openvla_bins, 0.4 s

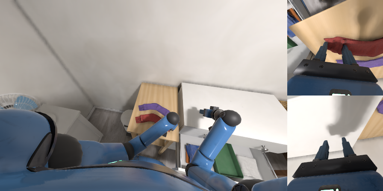R 430 117 669, 12 5 99, -98 -16 13, 44. L 186 241 749, 7 48 87, -75 -55 37, 48. Base. Head 11 52. Camera 1054, 0 -62 -78

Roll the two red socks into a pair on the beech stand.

128 128 128 128 128 128 118 128 130 131 128 129 130 116 128 128 128 128 128
